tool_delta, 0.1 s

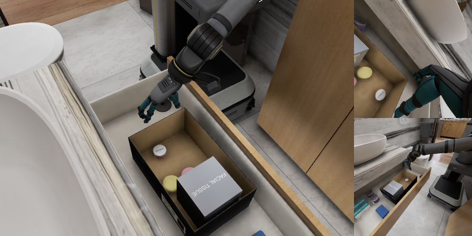R -40 625 493, -7 99 8, -88 -2 -47, 80, tips 12 -7 104, 18 85 106, 3 86 105. Camera 827, 0 80 60, 100 0 0

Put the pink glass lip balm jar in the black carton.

R481497451500499500499t500501500i500500500m500500500
